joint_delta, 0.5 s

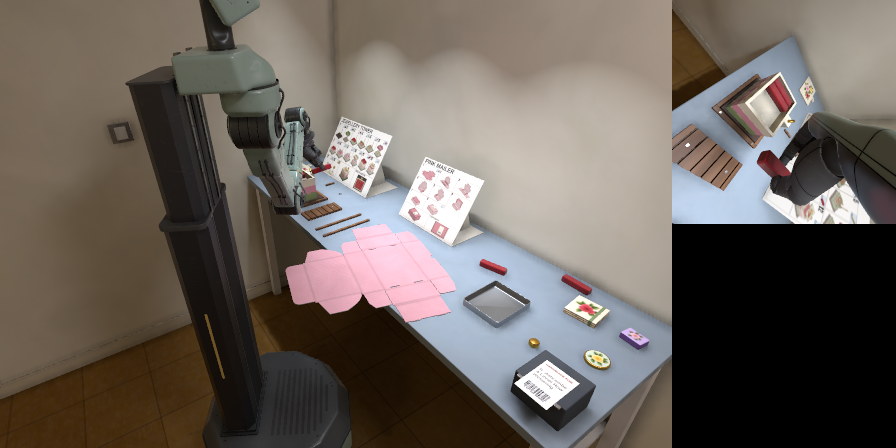R joints -83 30 106 -12 -105 -49, 214 581 191, 57 -7 -82, -34 88 -32, 8, tips 20 36 149, 21 74 150, 8 53 78, -14 51 69. Torso joints 628. Base. Camera 275 -999 824, 0 86 -50, 100 -2 -5

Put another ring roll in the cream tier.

R501499501501500499492t501508498i501493498m500499501r500500500 B516501566
